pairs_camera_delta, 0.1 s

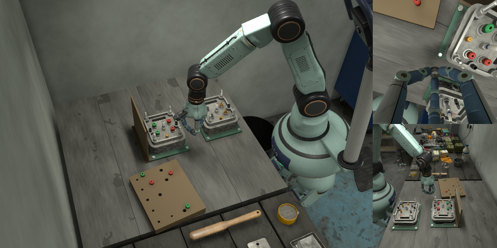R 29 21 1579, -4 73 68, -21 -68 71, 16, tips 0 -16 146, 14 8 146, -14 8 147. Base. Camera 1287, 1 -69 -73

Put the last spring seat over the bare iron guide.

position x=+17 y=-41 z=+27 rotation rx=-0.2 ry=-0.3 rz=+0.3 grip=-15 thumb thumb_x=+0 thumb_y=+4 thumb_z=-2 index index_x=-6 index_y=-4 index_z=-3 middle middle_x=+6 middle_y=-3 middle_z=-3 | base forward=+0 left=+0 turn_left=+0.0
